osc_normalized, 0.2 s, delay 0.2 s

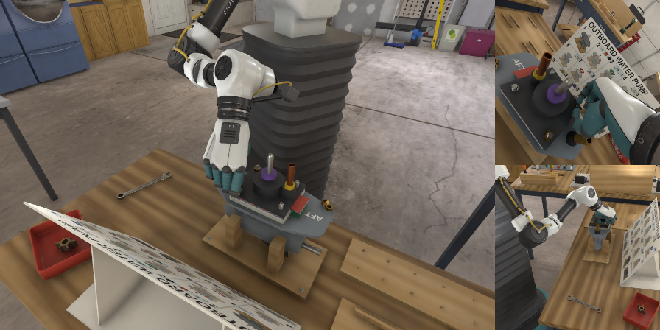R 418 -459 193, 0 0 -100, 81 -59 0, 2, tips 18 34 105, 19 59 107, 7 43 72, -10 40 64, -21 39 58. Base. Camera 781 -631 562, -70 38 -61, 47 88 1

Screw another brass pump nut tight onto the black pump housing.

[0.004, 0.007, -0.001, 0.002, 0.012, -0.024, 0.96, -0.003, -0.072, 0.031, -0.015, 0.073, 0.030, 0.000, 0.000, 0.008, -0.001, 0.000, 0.008, -0.002, 0.001, 0.009, -0.001, 0.000, -0.001]
